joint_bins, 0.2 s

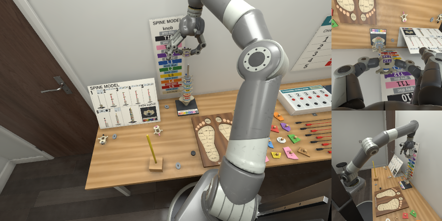R joints 75 43 65 53 -73 122 -113, 522 -427 440, 11 10 -99, 70 70 15, 36, tips 0 -30 158, 30 94 176, 0 29 160, -30 94 176. Torso joints 710. Base. Camera 122 156 858, 46 -44 -77, -76 -64 -8

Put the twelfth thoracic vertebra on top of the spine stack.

116 134 116 106 120 141 111 36 128 128 128 128 128 128 128 128 128 128 128 128 128 128 128 128
